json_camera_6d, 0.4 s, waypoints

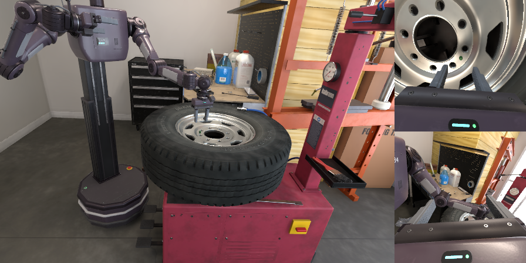R -384 -451 947, 67 -21 71, 73 0 -68, 110. L 21 -67 1225, -7 90 43, -90 12 -41, 52. Camera 1398, 6 -90 -43
{"right": {"position": [-0.384, -0.451, 0.947], "rotation": [-0.143, -0.977, -0.158, 0.731, 0.003, -0.683], "gripper": 0.110}, "left": {"position": [0.021, -0.067, 1.225], "rotation": [0.422, 0.415, -0.806, -0.904, 0.122, -0.410], "gripper": 0.052}}

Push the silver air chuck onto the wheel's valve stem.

{"right": {"position": [-0.384, -0.451, 0.947], "rotation": [-0.143, -0.977, -0.156, 0.731, 0.002, -0.683], "gripper": 0.110}, "left": {"position": [0.086, -0.093, 1.217], "rotation": [0.185, 0.440, -0.879, -0.962, 0.263, -0.071], "gripper": 0.052}}
